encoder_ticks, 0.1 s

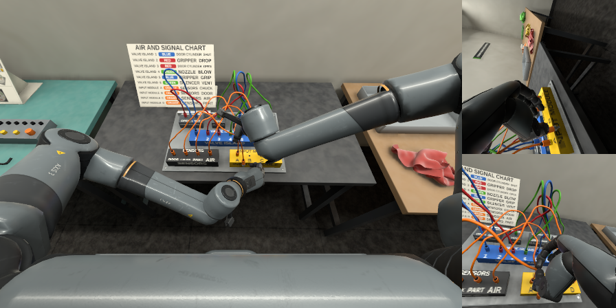R joints 89 54 -111 125 34 -60 145, 518 -20 212, 3 36 -93, 92 -38 -12, 0, tips 17 37 107, 24 51 109, 6 45 63, -14 42 56. L joints 58 38 -110 116 -22 -60 52, 412 -61 120, 67 11 -73, -23 97 -6, 24, tips 17 -26 124, 25 -67 125, 6 -67 124, -14 -68 121. Torso joints 773. Base. Head 0 57. Camera 120 0 714, 54 0 -84, 0 -100 0
3061,2661,780,3471,2437,1370,3693,0,17,37,107,24,51,109,6,45,63,-14,42,56,2711,2477,793,3370,1794,1363,2636,24,17,-26,124,25,-67,125,6,-67,124,-14,-68,121,773,0,0,2048,2048,2700

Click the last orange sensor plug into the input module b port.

3069,2653,771,3450,2443,1389,3691,0,18,43,105,23,45,105,6,45,63,-13,42,56,2721,2480,803,3354,1806,1386,2637,24,17,-26,124,26,-66,125,6,-68,124,-15,-68,121,775,0,0,2048,2048,2699
